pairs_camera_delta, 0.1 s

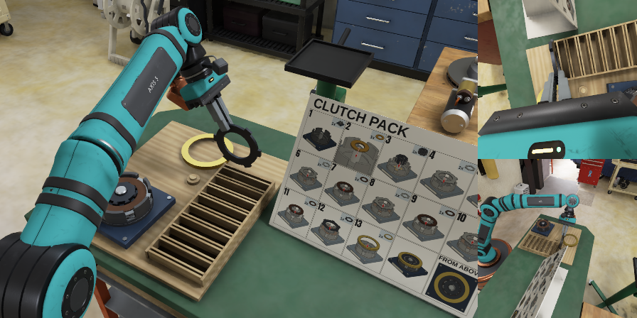R -30 -79 954, 44 81 38, -50 57 -65, 6. Base. Camera 1629, -1 -76 -65

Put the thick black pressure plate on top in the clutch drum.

position x=-57 y=-37 z=-2 rotation rx=+1.9 ry=+0.4 rz=-0.8 grip=-6 | base forward=+0 left=+0 turn_left=+0.0
